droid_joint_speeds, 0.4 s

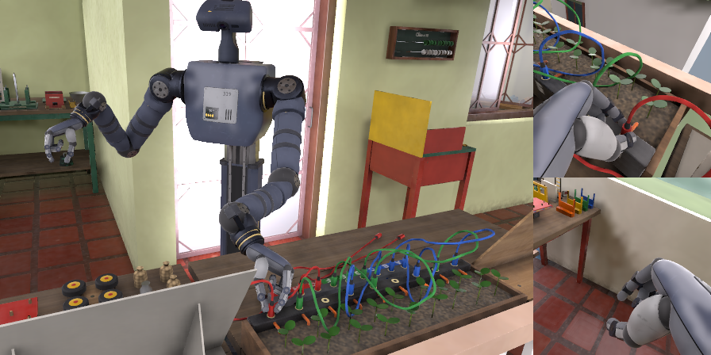R joints -11 37 32 140 30 -89 51, 418 -414 214, 36 16 -92, 74 -65 17, 15, tips 15 25 124, 15 68 126, 6 43 74, -10 40 66, -21 39 59. L joints 43 11 -17 56 -35 -71 127, 745 377 90, 70 15 -69, 14 -99 -7, 0, tips 18 -37 124, 16 -59 125, 7 -45 63, -10 -42 56, -22 -42 51. Torso joints 719. Base. Camera 1451 557 611, -91 -26 -32, -29 96 4

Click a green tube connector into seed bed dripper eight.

[0.00, 0.00, 0.00, 0.00, 0.00, 0.00, 0.00, 0.84, 0.000, 0.000, 0.000, 0.000, 0.000, 0.000, 0.000, 0.000, 0.000, 0.000, 0.000, 0.000, 0.000, 0.000, 0.000, 0.01, -0.01, -0.01, -0.03, -0.02, -0.01, 0.02, 1.00, -0.003, -0.010, -0.008, 0.002, 0.011, -0.008, 0.000, 0.000, 0.000, 0.000, 0.000, 0.000, 0.000, 0.000, 0.000, 0.000, 0.000, 0.000, 0.000]
